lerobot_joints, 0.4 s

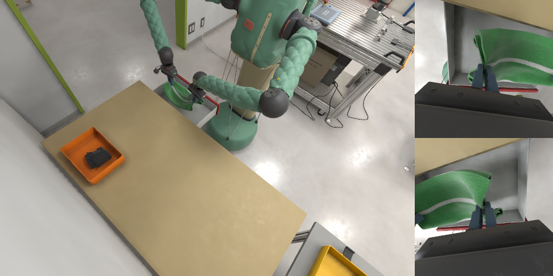R joints 83 68 -112 128 73 -61 63, 540 -296 861, -1 16 -99, 0 -99 -16, 8. L joints 92 18 -121 119 -107 55 -76, 533 -89 857, 0 -14 -99, -2 -99 14, 6. Torso joints 755. Base. Camera 1229 491 1924, -44 -27 -86, -66 74 10
{"right_j1.pos": 82.6, "right_j2.pos": 67.6, "right_j3.pos": -112.2, "right_j4.pos": 128.0, "right_j5.pos": 73.1, "right_j6.pos": -61.4, "right_j7.pos": 63.2, "right_grip.pos": 7, "left_j1.pos": 92.0, "left_j2.pos": 18.1, "left_j3.pos": -120.9, "left_j4.pos": 119.1, "left_j5.pos": -107.1, "left_j6.pos": 54.8, "left_j7.pos": -75.6, "left_grip.pos": 6, "t1.pos": 755.0, "forward.pos": 0.0, "left.pos": 0.0, "turn_left.pos": 0.0}

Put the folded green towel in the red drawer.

{"right_j1.pos": 77.0, "right_j2.pos": 66.6, "right_j3.pos": -115.1, "right_j4.pos": 124.7, "right_j5.pos": 66.6, "right_j6.pos": -55.6, "right_j7.pos": 63.8, "right_grip.pos": 4, "left_j1.pos": 86.3, "left_j2.pos": 15.3, "left_j3.pos": -124.0, "left_j4.pos": 115.5, "left_j5.pos": -114.0, "left_j6.pos": 52.5, "left_j7.pos": -72.4, "left_grip.pos": 4, "t1.pos": 757.4, "forward.pos": 0.0, "left.pos": 0.0, "turn_left.pos": 0.0}
